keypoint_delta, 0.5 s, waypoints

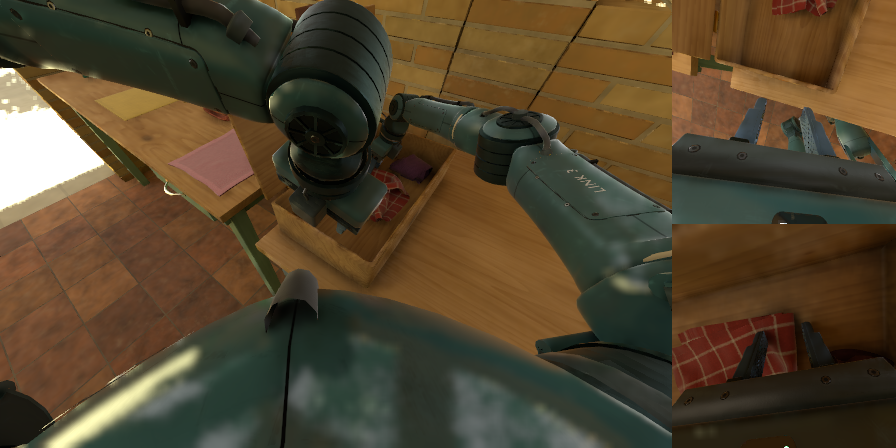R 120 460 591, -24 96 13, 60 4 80, 44. L -12 251 213, -5 94 34, 80 24 -55, 44. Base. Head -8 52. Camera 492, 0 79 61, 100 0 0

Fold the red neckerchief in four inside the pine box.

R500509500501500500501500500 L500500500 B500500500
